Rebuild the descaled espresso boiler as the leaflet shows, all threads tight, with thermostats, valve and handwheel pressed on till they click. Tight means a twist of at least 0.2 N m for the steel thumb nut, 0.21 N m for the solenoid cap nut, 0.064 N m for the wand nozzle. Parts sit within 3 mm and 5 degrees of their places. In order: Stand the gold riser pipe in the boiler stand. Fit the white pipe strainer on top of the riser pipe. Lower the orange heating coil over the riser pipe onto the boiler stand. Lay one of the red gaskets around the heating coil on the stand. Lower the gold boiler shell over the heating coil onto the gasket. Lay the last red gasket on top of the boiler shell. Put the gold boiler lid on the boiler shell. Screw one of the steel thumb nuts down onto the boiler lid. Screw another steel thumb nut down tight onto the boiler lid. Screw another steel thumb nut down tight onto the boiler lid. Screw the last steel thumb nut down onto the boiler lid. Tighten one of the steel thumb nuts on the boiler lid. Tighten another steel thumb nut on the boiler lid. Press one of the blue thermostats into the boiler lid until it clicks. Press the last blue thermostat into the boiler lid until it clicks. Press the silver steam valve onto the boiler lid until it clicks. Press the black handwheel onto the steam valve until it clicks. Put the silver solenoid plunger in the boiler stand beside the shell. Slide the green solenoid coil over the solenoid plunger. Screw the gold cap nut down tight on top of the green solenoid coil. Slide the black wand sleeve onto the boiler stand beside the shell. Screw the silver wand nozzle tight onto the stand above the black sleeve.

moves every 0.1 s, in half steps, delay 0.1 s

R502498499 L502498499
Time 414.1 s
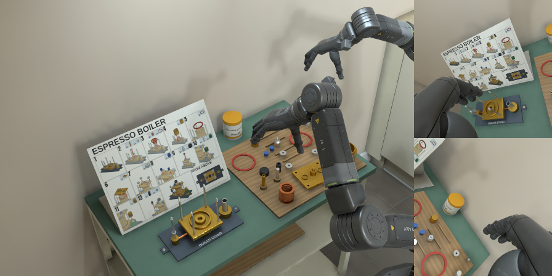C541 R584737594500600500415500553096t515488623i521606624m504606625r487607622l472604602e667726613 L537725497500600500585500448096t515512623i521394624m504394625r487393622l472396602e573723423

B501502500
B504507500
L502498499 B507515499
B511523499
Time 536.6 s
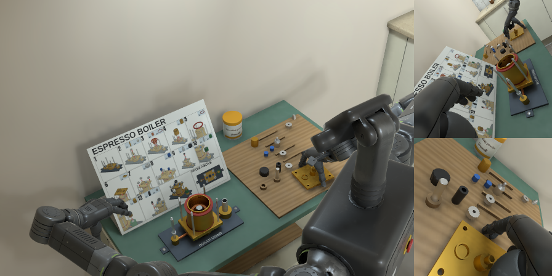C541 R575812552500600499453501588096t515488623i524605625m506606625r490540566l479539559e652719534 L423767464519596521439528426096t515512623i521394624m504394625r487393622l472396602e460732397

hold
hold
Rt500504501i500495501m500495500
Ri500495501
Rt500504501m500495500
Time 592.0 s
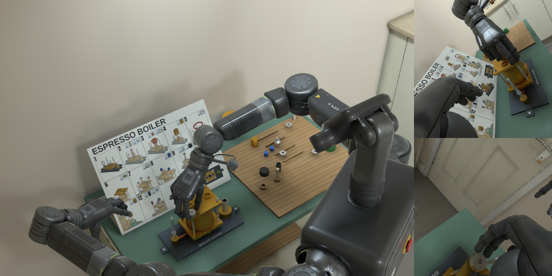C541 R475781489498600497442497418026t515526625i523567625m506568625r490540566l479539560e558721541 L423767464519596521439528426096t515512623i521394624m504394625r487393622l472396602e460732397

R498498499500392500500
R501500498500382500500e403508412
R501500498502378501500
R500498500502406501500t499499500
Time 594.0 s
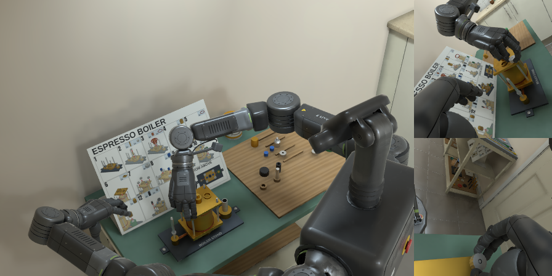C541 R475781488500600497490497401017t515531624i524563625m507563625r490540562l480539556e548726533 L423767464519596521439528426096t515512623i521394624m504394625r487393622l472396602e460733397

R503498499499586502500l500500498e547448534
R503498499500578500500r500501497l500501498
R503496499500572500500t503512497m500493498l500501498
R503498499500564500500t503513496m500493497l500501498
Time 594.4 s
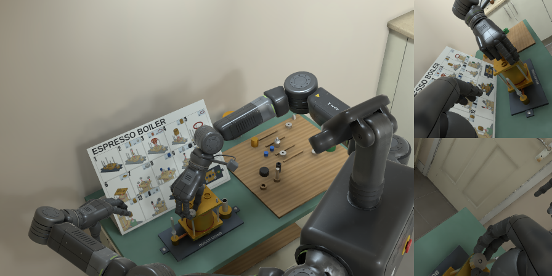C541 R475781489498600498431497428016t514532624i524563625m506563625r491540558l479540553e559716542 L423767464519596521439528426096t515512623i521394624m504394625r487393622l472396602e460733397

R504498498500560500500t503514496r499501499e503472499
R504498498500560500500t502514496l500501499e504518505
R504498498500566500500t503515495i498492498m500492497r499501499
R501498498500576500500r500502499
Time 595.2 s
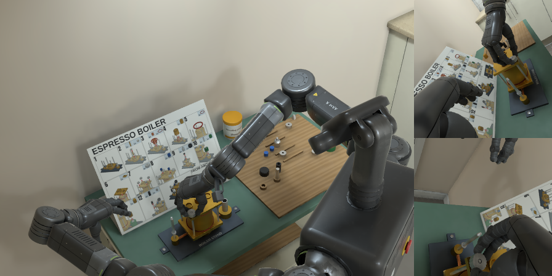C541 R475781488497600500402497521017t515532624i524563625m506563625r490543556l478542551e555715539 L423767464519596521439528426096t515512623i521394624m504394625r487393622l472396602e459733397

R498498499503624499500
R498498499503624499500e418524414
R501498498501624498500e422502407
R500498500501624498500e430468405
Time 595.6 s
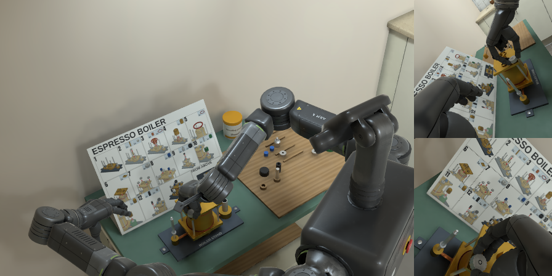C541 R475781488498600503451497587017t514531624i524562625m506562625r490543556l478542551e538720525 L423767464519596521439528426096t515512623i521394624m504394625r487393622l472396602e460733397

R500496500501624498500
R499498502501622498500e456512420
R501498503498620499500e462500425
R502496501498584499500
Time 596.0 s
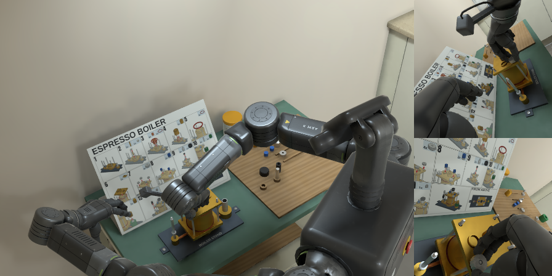C541 R474781488501600504535496594016t513531624i524562625m506562625r490543556l478542551e527719507 L422767463519596521439528426096t515512623i521394624m504394625r487393622l472396602e460733397

R502496501498538499500
R502498501498510499500t506516495i499494498m500493497e496496491
hold
hold
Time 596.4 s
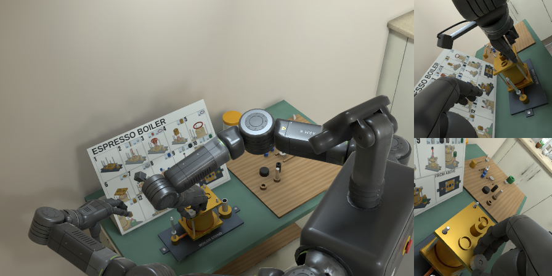C541 R474781488502600503567496574016t513531624i524562625m506563625r490543556l478542551e524718501 L422767464519596521439528426096t515512623i521394624m504394625r487393622l472396602e460733397

hold
Rt504510498i499496499m500495498
Rt501501500i500499500m500499500
Rt500499500i500501500m500501500
Rt500499500i500501500m500501500
Rt500498500i500502500m500502500
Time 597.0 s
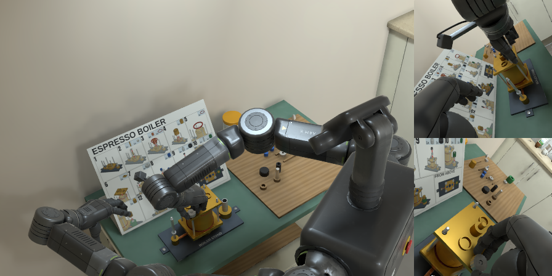C541 R474781488502600503567496574020t513529624i524563625m506564626r490543556l478542551e524717501 L422767464519596521439528426096t515512623i521394624m504394625r487393622l472396602e460733397

Rt500498500i500503500m500502500
Rt500497500i500503500m500503500
hold
Rt501498500i500502500r500499502l500499501
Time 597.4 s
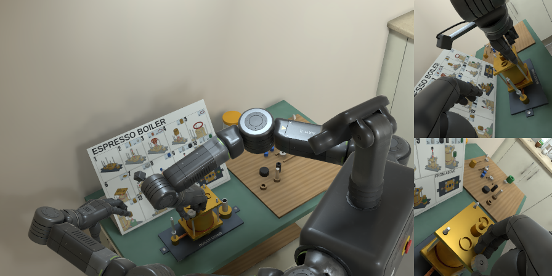C541 R474781488502600503567496574025t513527624i524566625m506567626r490543556l478542551e524717501 L422767464519596521439528426096t515512623i521394624m504394625r487393622l472396602e460733397

Rt502499500r500497503l500499504
Rt502499500r500499505l500499503
Ri500501500r500499503l501499505
Rr500500502l501499504
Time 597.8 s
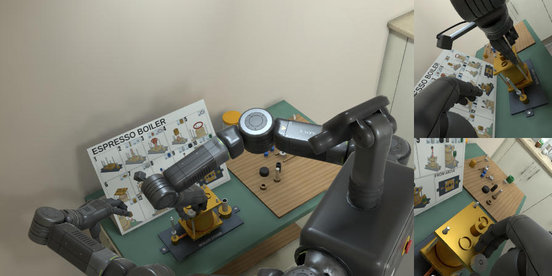C541 R474781488503600503567496574028t514525624i524568625m506568626r490541560l478540554e524717501 L422767464519596521439528426096t515512623i521394624m504394625r487393622l472396602e460733397

Rr500500502l501499504
Rr500500502l500500502
Rr500500502l500500502
Rr500500502
Rr500500502
R504496500r500500502
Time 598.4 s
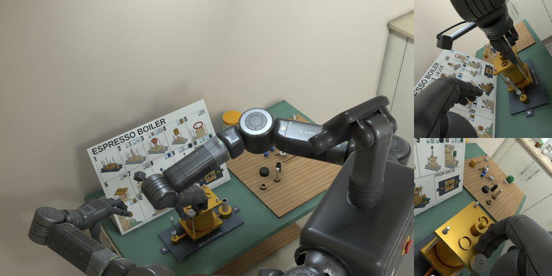C541 R474781488503600502567496574028t515525624i524568625m506568626r490541564l478539560e524717501 L422767464519596521439528426096t515512623i521394624m504394625r487393622l472396602e460733397

hold
R503498502r500499501
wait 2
R504480500t500498500i500502500m500502499
R507460504500496500500e505470507
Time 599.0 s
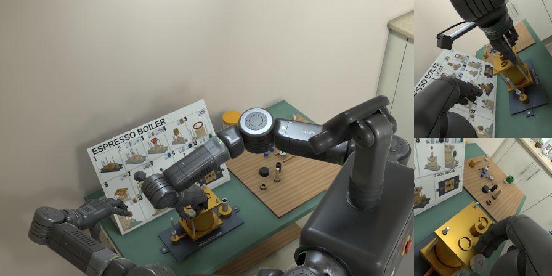C541 R474781488503600502567496574029t515525624i524568625m506568626r490540566l479539560e524717501 L422767464519596521439528426096t515512623i521394624m504394625r487393622l472396602e460733397

R520438518502484501500t500498500m500502500e515448529
R533434535502468501500e532432553
R547456554501452503500e549422572
R560488569503438502500e563418575
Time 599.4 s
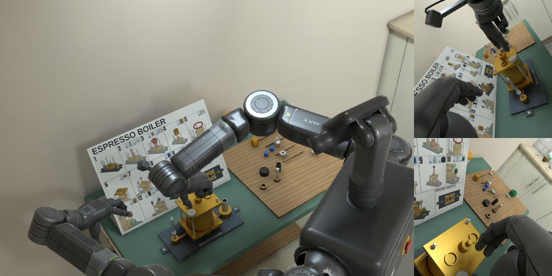C541 R478769493501600504555496584033t515523624i524570625m506571625r490540566l479539560e527707507 L422767464519596521439528426096t515512623i521394624m504394625r487393622l472396602e460733397

R568516575504432500500e569440576
R569528576505430499500e578464581
R569536576505430499500e589490590
R569534576505430499500e599502589
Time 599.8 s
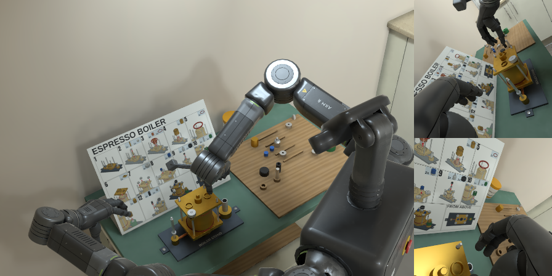C541 R491773508498600507510493599033t515523624i524570625m506571625r490540566l479539560e542695524 L422767464519596521439528426096t515512623i521394624m504394625r487393622l472396602e460733397

R570536575505430499500e605504578
R567534573505432499500e623516579
R567534573508432498500e642548578
R568536575508430498500e672570575
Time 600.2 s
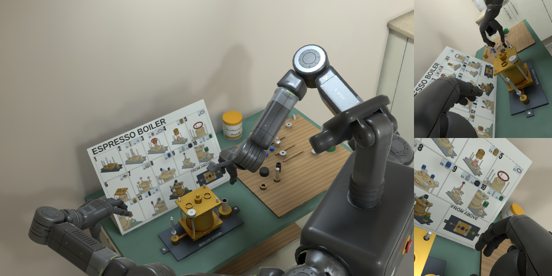C541 R505781524496600509461490592033t515523624i524570625m506571625r490540566l479539560e564696541 L423767464519596521439528426096t515512623i521394624m504394625r487393622l472396602e460733397

R568534575508430498500e690574550
R568534575511430497500e693572525
R568534575511432497500e687568498
R565534576511432497500e666550479
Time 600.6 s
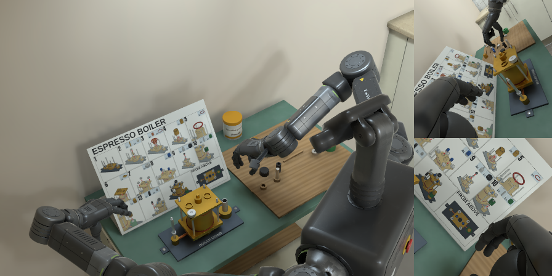C541 R519789539493599512422487561033t515523624i524570625m506571625r490540566l479539560e601710552 L423767464519596521439528426096t515512623i521394624m504394625r487393622l472396602e460733397

R561530571509438496500e627530471
R556528564510442494500e592518472
R546522553509450496500e560508479
R535516543508460498500e533502487
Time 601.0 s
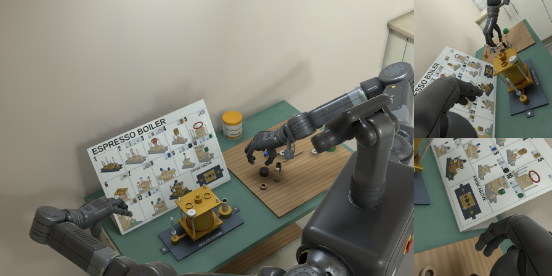C541 R531795553491598515403488522033t515523624i524570625m506571625r490540566l479539560e628717547 L423767464519596521439528426096t515512623i521394624m504394625r487393622l472396602e460733397

R529512535505468499500e520498493
R525510528505472499500
R526512526506472497500
R528512527506472497500
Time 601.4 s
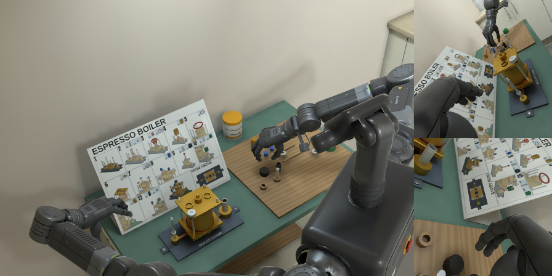C541 R537799561488598517401489499033t515523624i524570625m506571625r490540566l479539560e634717545 L423767464519596521439528426096t515512623i521394624m504394625r487393622l472396602e460733397

R527514529506472497500
R527512529506470497500
R527512529506470497500
R527512529506470497500e497512501
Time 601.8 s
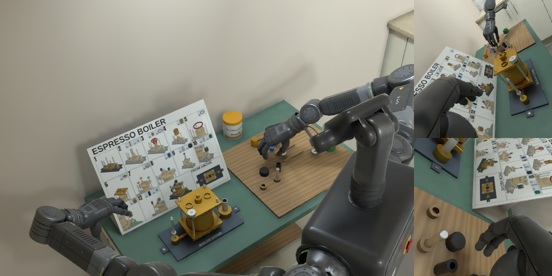C541 R542802568488598518403492479033t515523624i524570625m506571625r490540566l479539560e635718545 L423767464519596521439528426096t515512623i521394624m504394625r487393622l472396602e460733397

R536518539507460495500e488514505 Le500506500
R547524550509450492500
R544520548510452494500
R533516535509464496500
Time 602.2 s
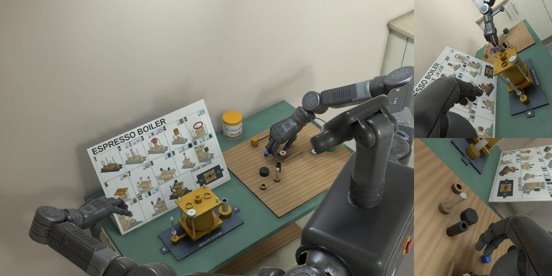C541 R550806577486597520413497451033t515523624i524570625m506571625r490540566l479539560e633720546 L423767464519596521439528426096t515512623i521394624m504394625r487393622l472396602e460734397

R515508518505480499500
R506500506
hold
hold
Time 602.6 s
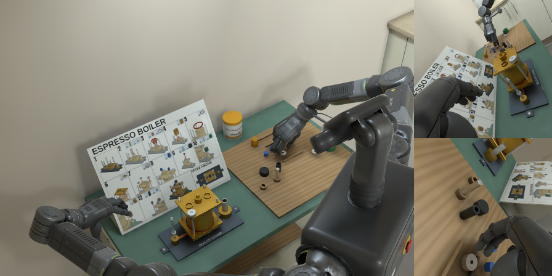C541 R553808581484597520420500440033t515523624i524570625m506571625r490540566l479539560e630721547 L423767464519596521439528426096t515512623i521394624m504394625r487393622l472396602e460734397

hold
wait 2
R499498495
hold
hold
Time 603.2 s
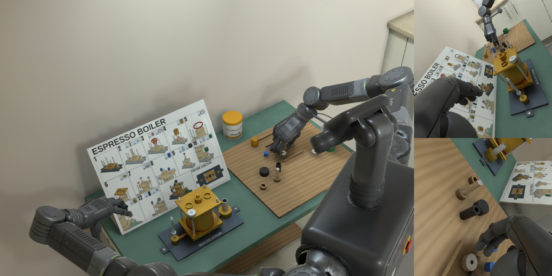C541 R553808580484597521420500441033t515523624i524570625m506571625r490540566l479539560e630721547 L423767464519596521439528426096t515512623i521394624m504394625r487393622l472396602e460734397

hold
R499506497
R499514497501498498500
R499518497
R501516498
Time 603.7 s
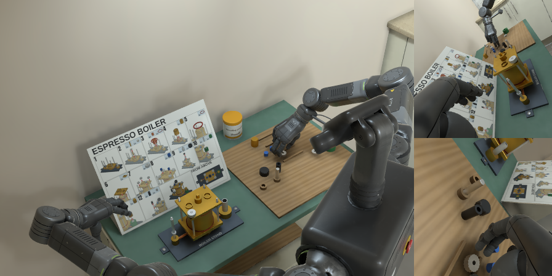C541 R553810580485597521420500440033t515523624i524570625m506571625r490540566l479539560e629721547 L423767464519596521439528426096t515512623i521394624m504394625r487393622l472396602e460734397

hold
hold
hold
hold
Rt500502500i500498500m500497500
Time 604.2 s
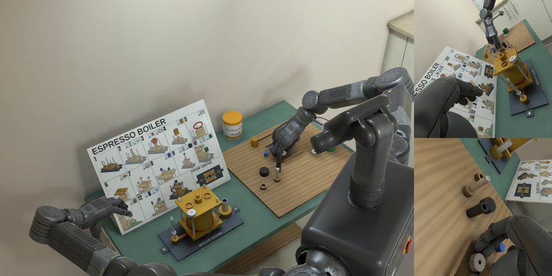C541 R553812580485597521420501440033t515523624i524570625m506571625r490540566l479539560e628722548 L423767464519596521439528426096t515512623i521394624m504394625r487393622l472396602e460734397

Rt500505500i500496500m500495500
Ri500496500m500499499
R501498498t500504500i500496500m500500499
Rt500503500i500496500
Rt500503500i500496500
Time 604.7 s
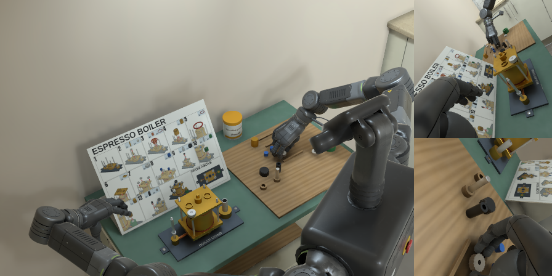C541 R553812580485597521420501440026t515528624i524566625m506571625r490540566l479539560e628722548 L423767464519596521439528426096t515512623i521394624m504394625r487393622l472396602e460734397

Rt500503500i500495500
Rt501501500i499499500m500499500
Rt501505499i499498499m500496499r500501499l500500498
Rt502509497i499497498m500495498r500500497l501500497
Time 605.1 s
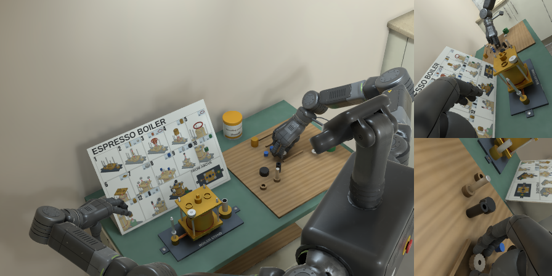C541 R553812580485597521420501440023t514529624i524563626m506571625r490540566l479539560e628722548 L423767464519596521439528426096t515512623i521394624m504394625r487393622l472396602e460734397

R501496498m500495499
R501484498t501508498i499494499m500495499r500500497l501501497
R501472498t500506499i499492499m500495499r500500497
R502466497t500505499i499492498r500500497l500500498
